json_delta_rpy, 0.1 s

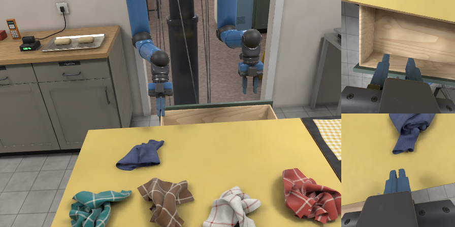R 545 -113 885, 62 -3 -78, -6 -100 -1, 5. L 410 269 891, 14 0 -99, -1 -100 0, 34. Base. Camera 1581 -21 1547, -84 -4 -54, 0 100 -7

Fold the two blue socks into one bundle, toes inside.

{"right": {"position": {"x": 8.0, "y": -2.4, "z": -3.1}, "rotation": {"roll": 0.2, "pitch": 2.3, "yaw": -1.4}, "grip": 0.37}}
